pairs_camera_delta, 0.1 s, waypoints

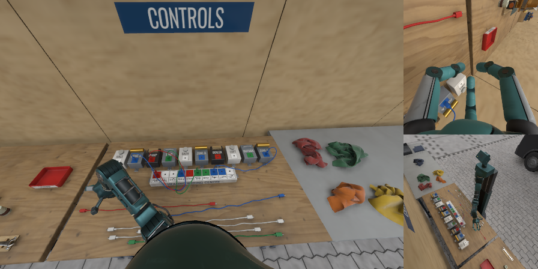R -477 240 629, -78 21 59, -40 -89 -21, 26, tips 0 -22 153, 19 11 152, -18 11 152. Base. Camera 771, 0 -70 -72

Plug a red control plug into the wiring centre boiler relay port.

position x=-75 y=+67 z=-10 rotation rx=-31.6 ry=+9.2 rz=+3.4 grip=+1 thumb thumb_x=+0 thumb_y=+1 thumb_z=-1 index index_x=+0 index_y=+0 index_z=+0 middle middle_x=-1 middle_y=+0 middle_z=+0 | base forward=+0 left=+0 turn_left=+0.0
